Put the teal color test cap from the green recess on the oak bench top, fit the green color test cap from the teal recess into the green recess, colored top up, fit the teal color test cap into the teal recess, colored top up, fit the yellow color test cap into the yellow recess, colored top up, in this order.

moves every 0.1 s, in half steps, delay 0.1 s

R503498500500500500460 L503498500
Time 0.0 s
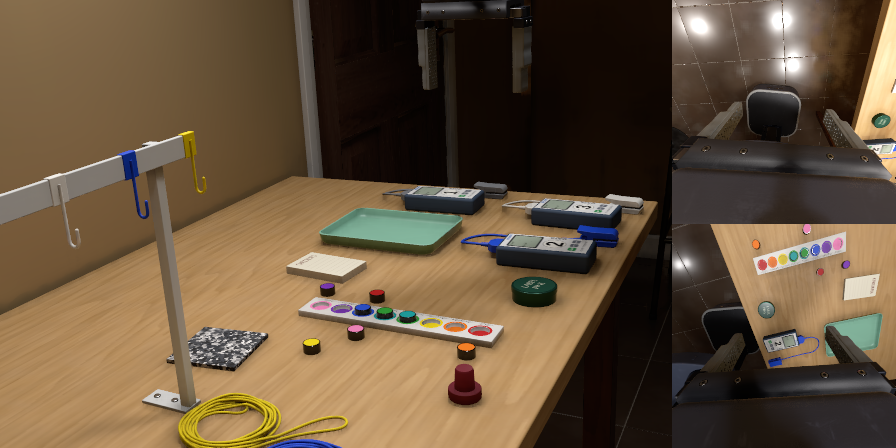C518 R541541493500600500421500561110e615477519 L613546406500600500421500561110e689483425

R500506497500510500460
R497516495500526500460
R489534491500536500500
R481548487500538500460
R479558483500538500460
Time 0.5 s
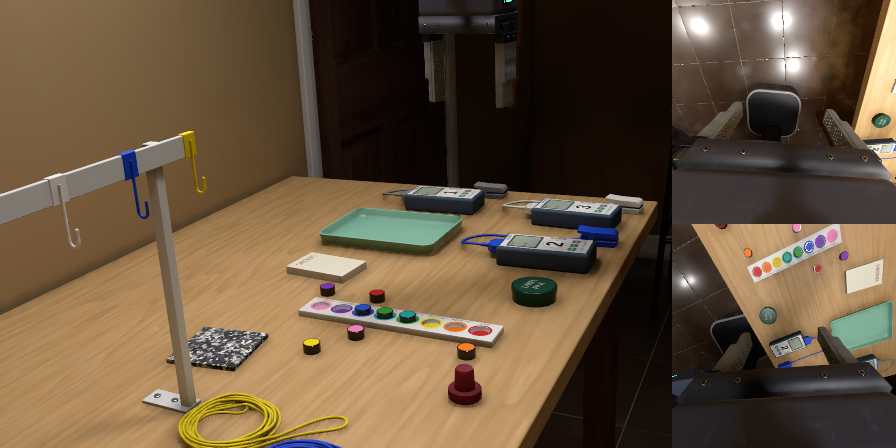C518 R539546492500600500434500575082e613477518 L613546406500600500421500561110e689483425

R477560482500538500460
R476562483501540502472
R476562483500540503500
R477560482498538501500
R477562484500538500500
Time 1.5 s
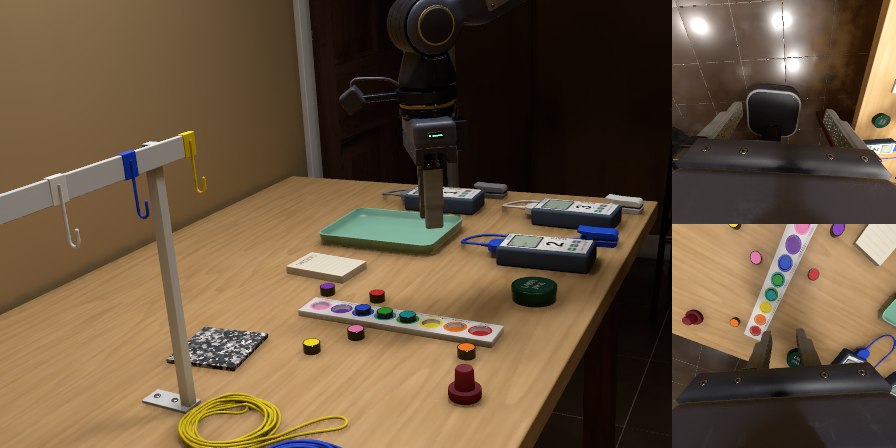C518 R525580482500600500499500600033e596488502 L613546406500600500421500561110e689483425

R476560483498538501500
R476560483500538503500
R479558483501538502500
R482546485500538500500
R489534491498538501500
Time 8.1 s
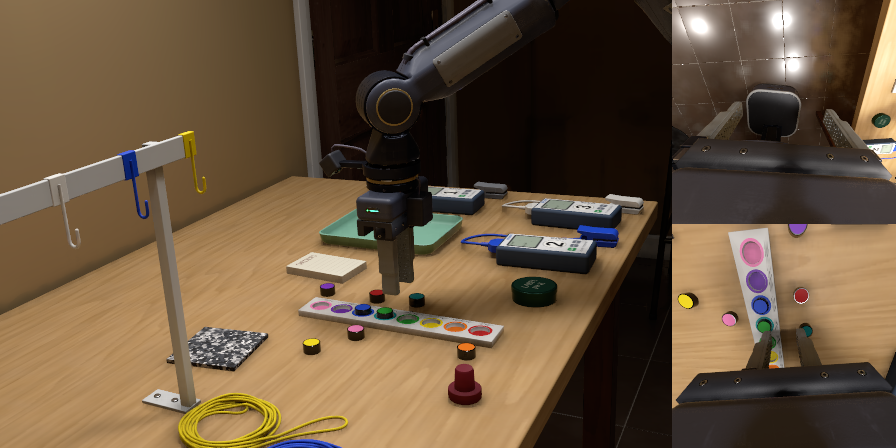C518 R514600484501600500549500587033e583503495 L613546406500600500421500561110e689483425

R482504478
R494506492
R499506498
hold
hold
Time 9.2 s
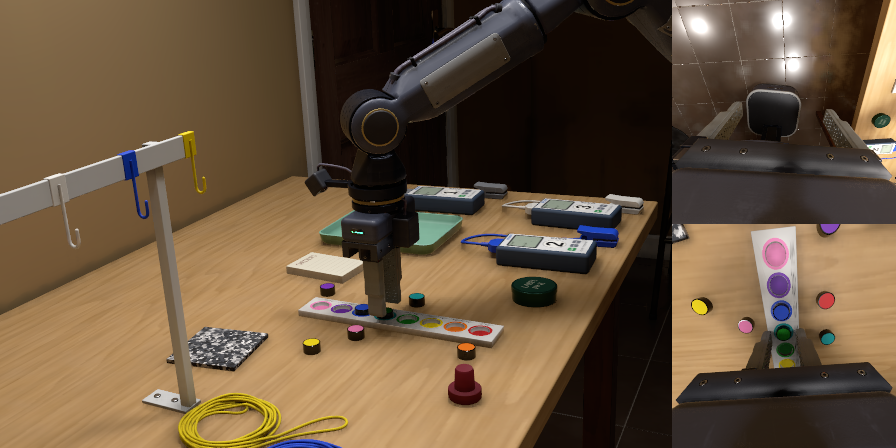C518 R510605480500600500549500587033e579510492 L613546406500600500421500561110e689483425

R501504502
R501500502
hold
R503498500501500502468
hold
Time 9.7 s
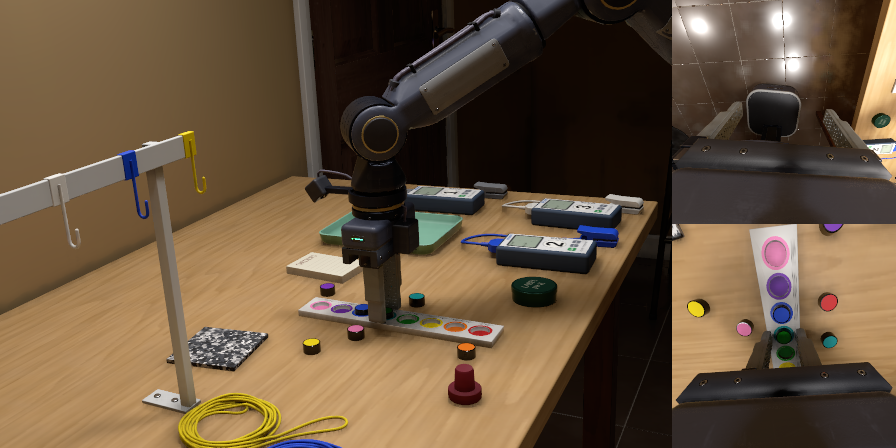C518 R510606480500600500549500587033e578510492 L613546406500600500421500561110e689483425

hold
hold
hold
hold
hold
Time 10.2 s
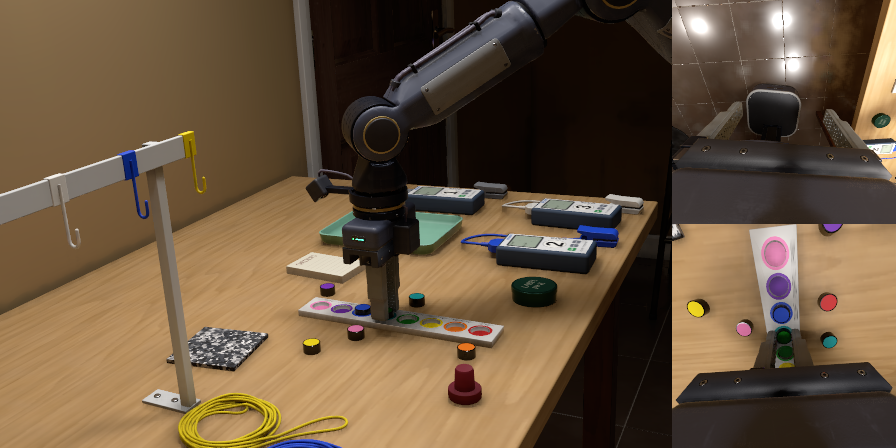C518 R510606480500600500549500587020e579510491 L613546406500600500421500561110e689483425

hold
R503488500
R504476499
R516468491
R530470484
R535484480
R530498484
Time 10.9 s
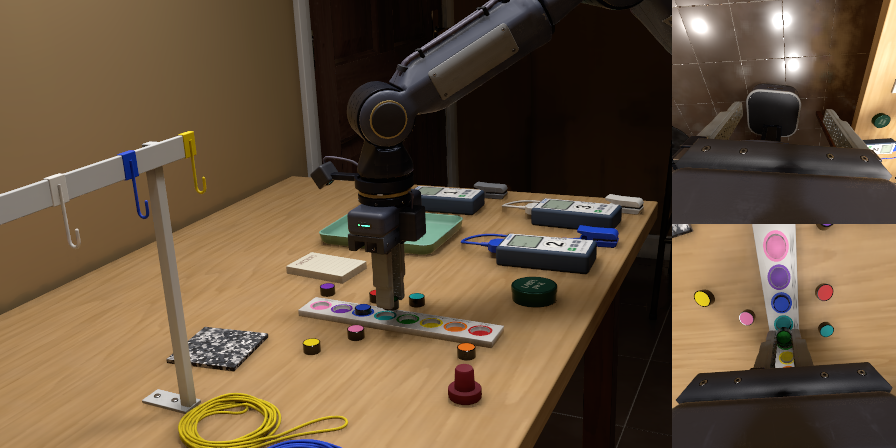C518 R513601479500600500549500587020e582506491 L613546406500600500421500561110e689483425

R519508492499500498500
R510510498
R503508500
hold
hold
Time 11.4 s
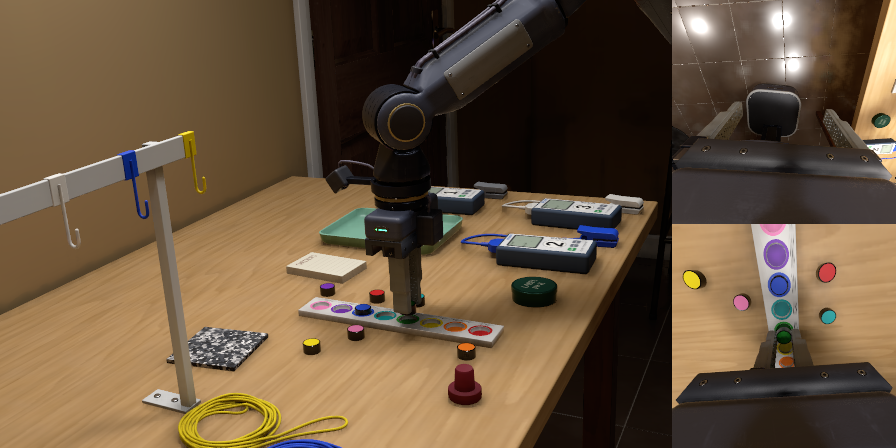C518 R517603476501600500549500587020e583504490 L613546406500600500421500561110e689483425

hold
R503502500
R503508500
R503510500
R504508499
R504508499
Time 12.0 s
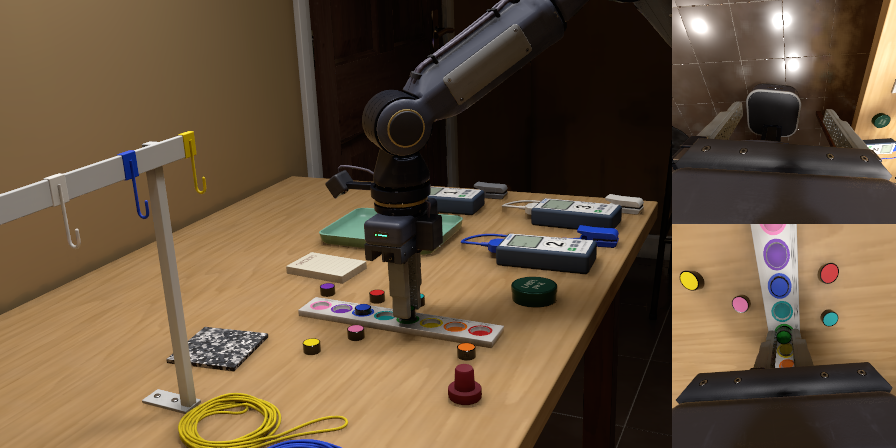C518 R517604476500600500549500587020e582505490 L613546406500600500421500561110e689483425

R503508500
hold
R503500500
hold
hold
R503500500500500500513
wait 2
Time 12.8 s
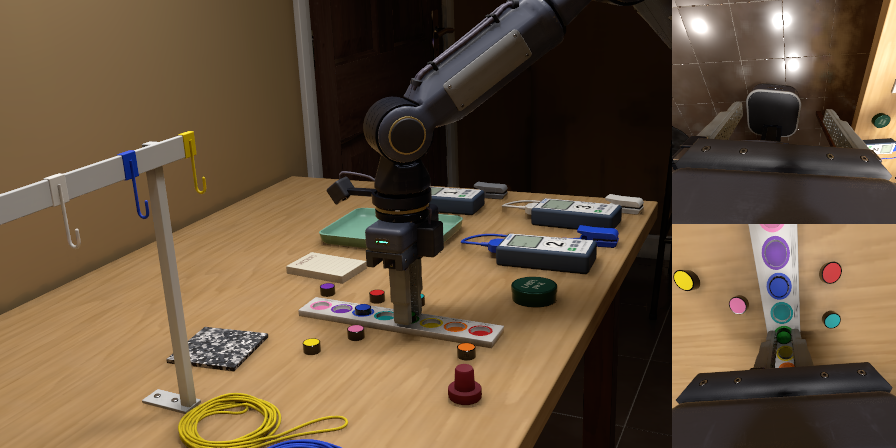C518 R517606476500600500549500587020e582506490 L613546406500600500421500561110e689483425

hold
hold
hold
R503490500
R503478500
R504470509
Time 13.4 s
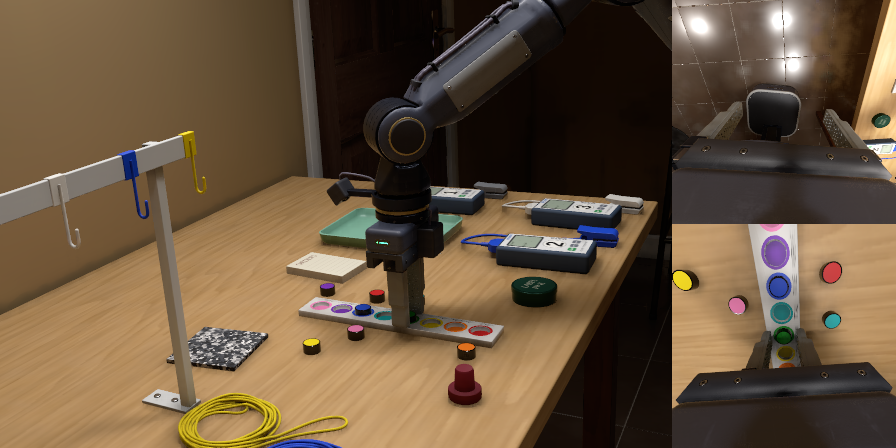C518 R517606476501600500549500587033e582506490 L613546406500600500421500561110e689483425

R509470523
R514478544
R519490562
R520498567
R515502553
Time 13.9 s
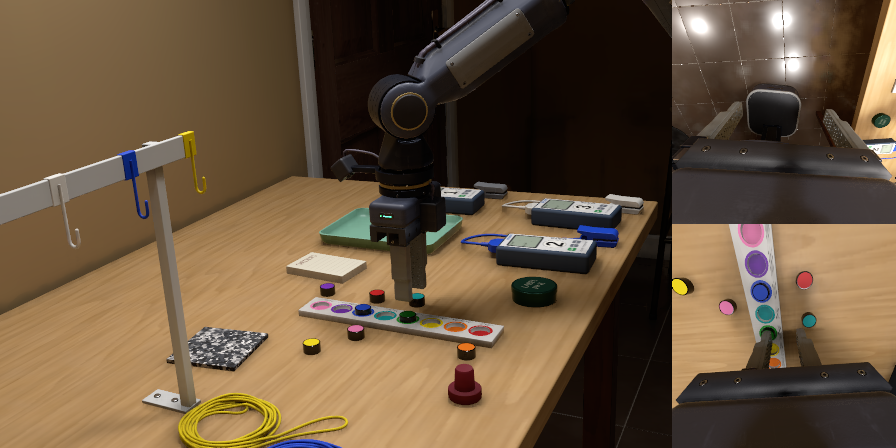C518 R519601484500600500549500587033e585500495 L613546406500600500421500561110e689483425

R512504531
R508508514
R502508503
hold
hold
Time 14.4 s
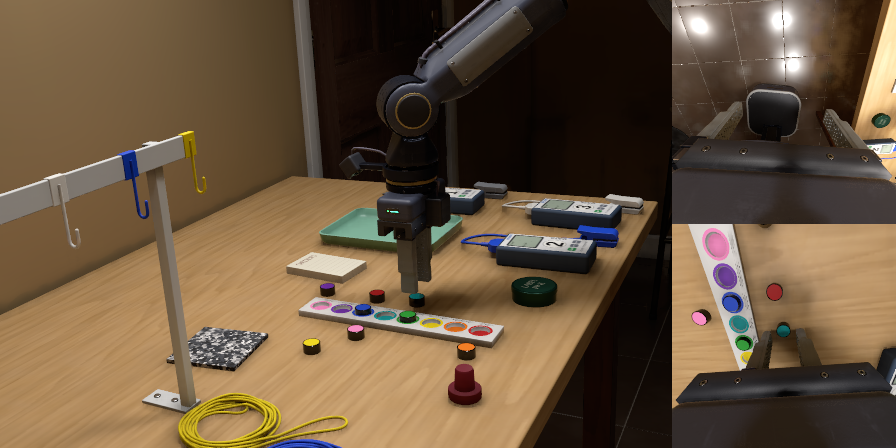C518 R521603492500600500549500587033e585499499 L613546406500600500421500561110e689483425

hold
R504504499
R504514499
R503516500
R501512502
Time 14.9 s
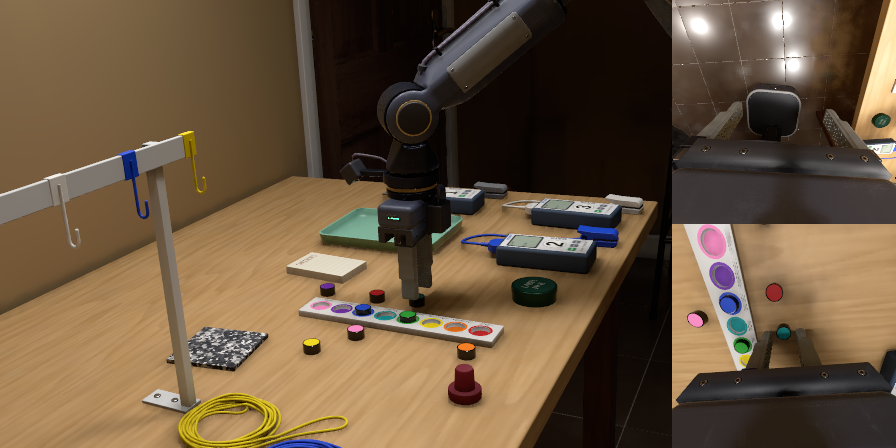C518 R521605492501600500549500587033e585500498 L613546406500600500421500561110e689483425

R503508500
R503506500
hold
R502498499
R502496499501500502468
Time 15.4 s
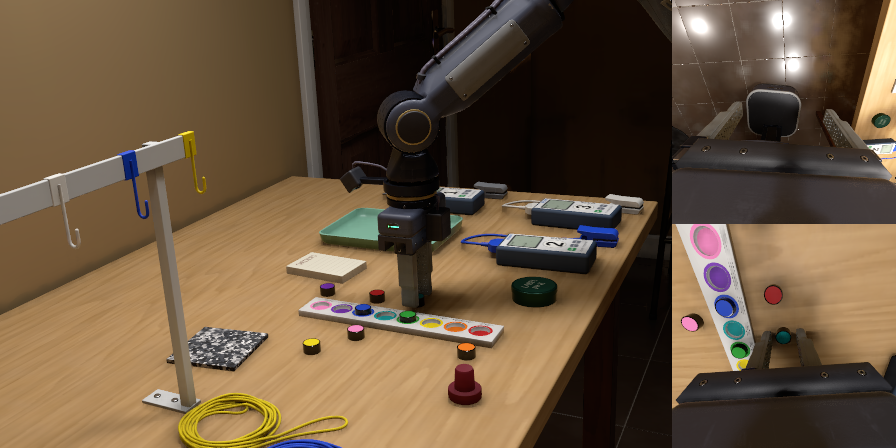C518 R521607492500600500549500587033e584501498 L613546406500600500421500561110e689483425

hold
R503498500
hold
hold
hold
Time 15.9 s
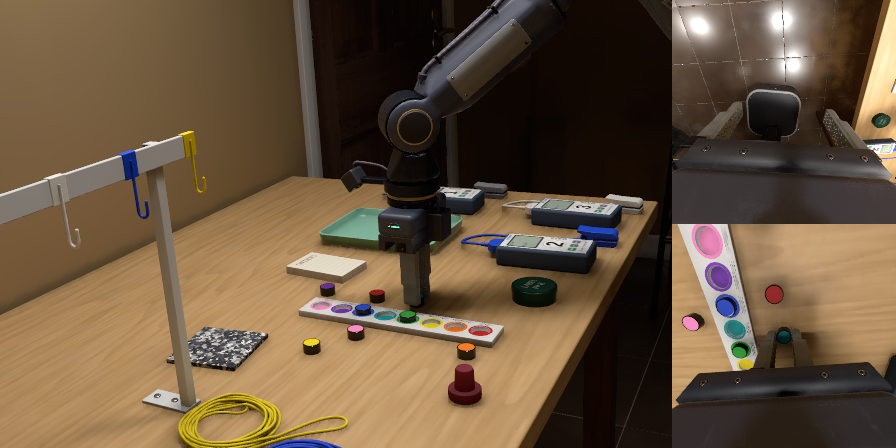C518 R521607492500600500549500587020e584501498 L613546406500600500421500561110e689483425

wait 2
R503486500
R502476499
R492464489
R480462475
R464472459
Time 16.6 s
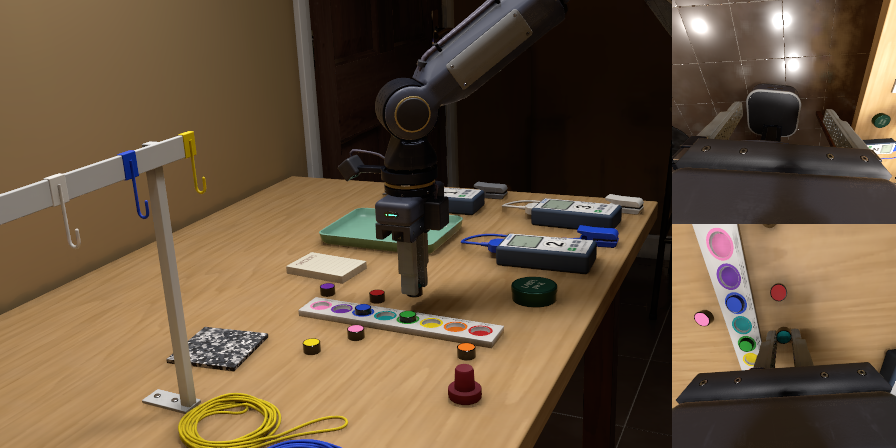C518 R520602490500600500549500587020e585500498 L613546406500600500421500561110e689483425

R457490452
R462504456
R474508470
R487510485498500501500
R497510495
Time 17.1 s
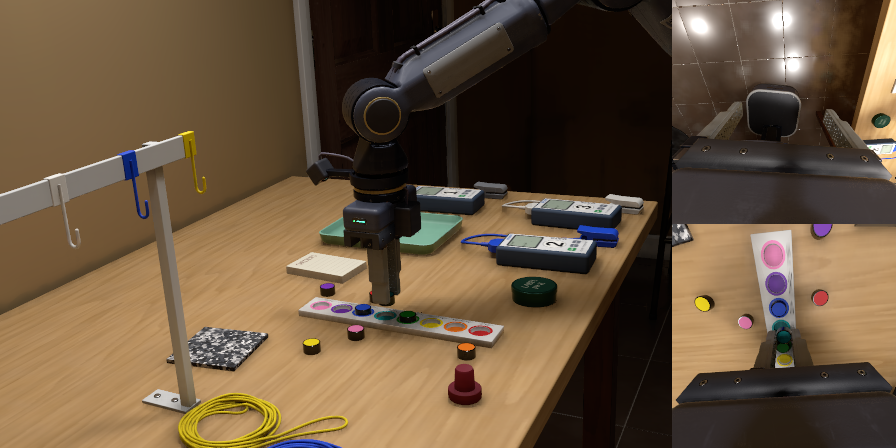C518 R510601480500600501549499587020e580507492 L613546406500600500421500561110e689483425

R502506499
hold
hold
hold
R503502500
R503508500
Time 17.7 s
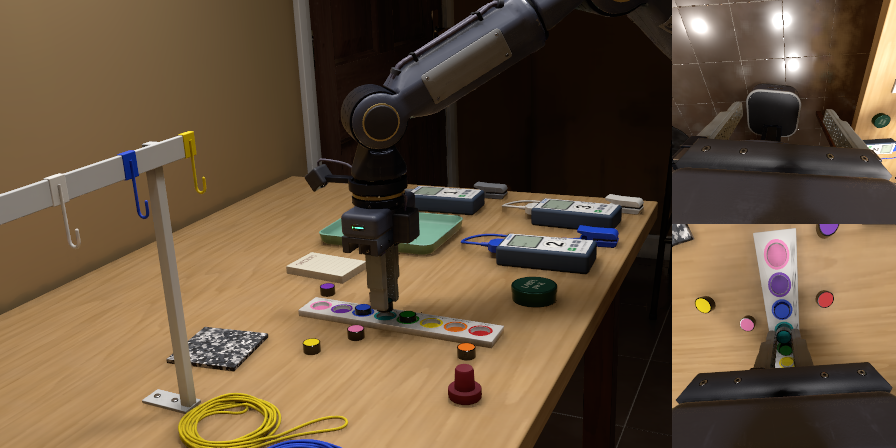C518 R510603480500600500549500587020e580509492 L613546406500600500421500561110e689483425

R503510500
R503508500
R503508500
R503508500
hold
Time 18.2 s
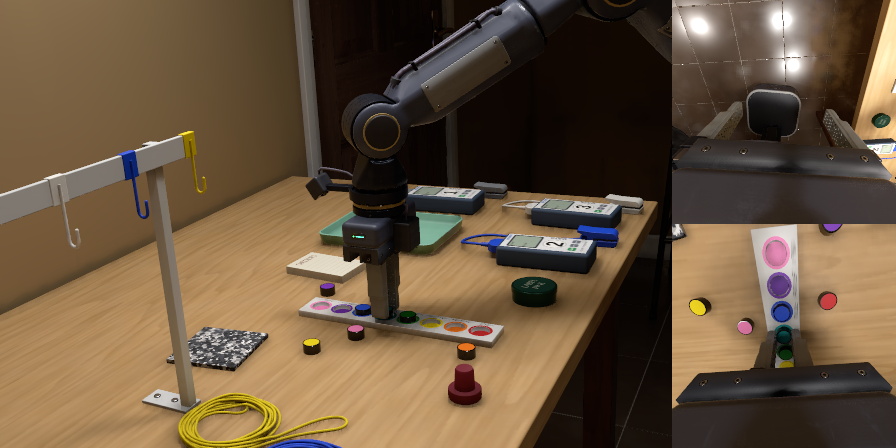C518 R510606480500600500549500587020e579510492 L613546406500600500421500561110e689483425

R503500500
hold
hold
R503500500500500500513
hold
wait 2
